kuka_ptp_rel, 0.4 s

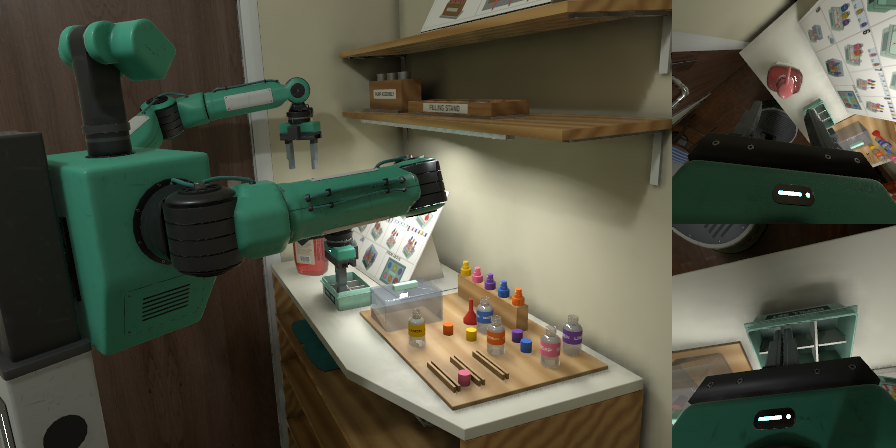R joints 91 14 -107 88 -88 74 100, 584 6 841, 0 -1 -100, 44 90 -1, 2. L joints 114 34 -103 72 109 -96 -124, 699 253 1128, 1 -1 -100, 33 -94 1, 64. Torso joints 595. Base. Camera -316 -936 1347, 67 70 -25, 71 -70 -6

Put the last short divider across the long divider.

R: PTP_REL {A1 0.01, A2 -0.04, A3 -0.01, A4 -0.08, A5 0.00, A6 0.04, A7 -0.07}
R: GRIP(15.7)
